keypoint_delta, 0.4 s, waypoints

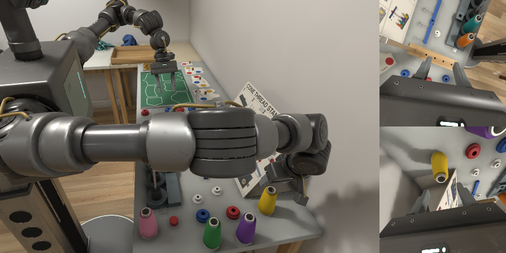R 264 531 469, -8 91 42, -98 0 -18, 66. L -98 432 900, 14 91 -40, -94 0 -33, 52. Base. Camera 675, 0 57 82, 100 -1 0

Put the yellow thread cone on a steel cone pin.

R499567501501501500500501500 L500500500
